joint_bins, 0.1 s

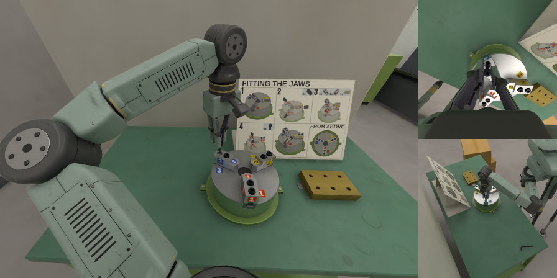R joints -71 110 61 109 60 109 86, 610 76 188, 0 0 -100, 72 -70 0, 14. Torso joints 563. Base. Camera 239 20 485, 76 18 -63, 23 -97 0

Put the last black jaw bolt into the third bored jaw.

128 127 129 129 129 127 128 19 128 128 128 128
